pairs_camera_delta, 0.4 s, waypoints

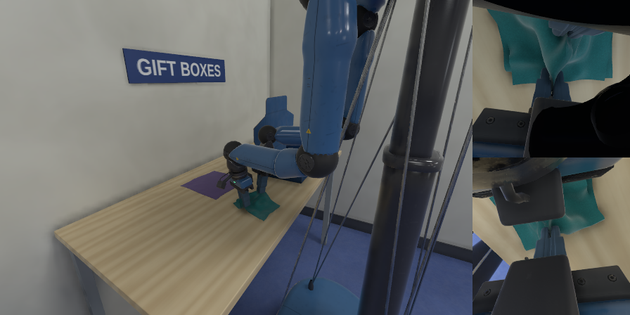R 101 130 893, -9 97 23, -53 -24 82, 2. L 36 178 869, 20 90 40, 51 25 -82, 7. Base. Camera 471, -4 -95 -31

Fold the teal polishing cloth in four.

R: position x=-5 y=-30 z=-10 rotation rx=+0.0 ry=+0.1 rz=+0.0 grip=-2 | L: position x=-6 y=-30 z=-10 rotation rx=-0.1 ry=+0.0 rz=+0.0 grip=-1
